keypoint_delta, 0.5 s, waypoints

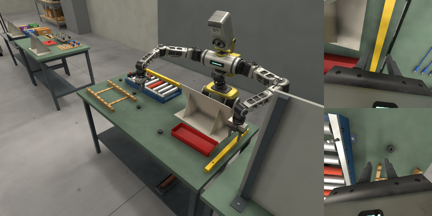R -162 797 1404, -1 100 1, -45 0 -89, 36. L 443 857 921, 0 100 1, 71 0 -70, 48. Base. Camera 937, 0 57 82, 100 0 0

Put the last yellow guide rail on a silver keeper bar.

R500500500 L473546475500500498501501499
